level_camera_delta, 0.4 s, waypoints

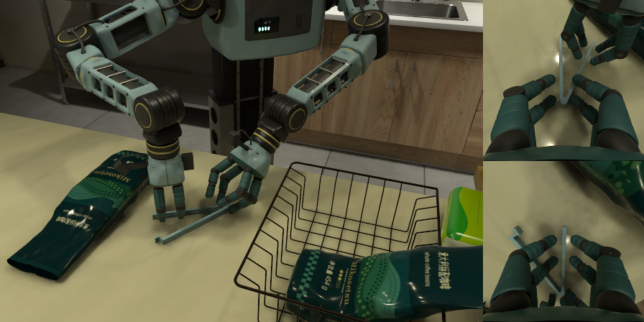R -144 530 663, 0 100 0, -24 0 97, 19, tips 19 -17 131, 19 18 131, -19 17 131, -19 -16 131. L -39 518 677, -59 67 -45, -61 0 79, 23, tips 19 20 130, 19 -19 130, -19 -19 130, -19 19 130. Camera 1452, 0 53 85, 100 0 0

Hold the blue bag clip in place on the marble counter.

R504478491500492500544t500472500i500526500m500528500r500472500 L500504500500500500489t500493500i500506501m500506501r500494501
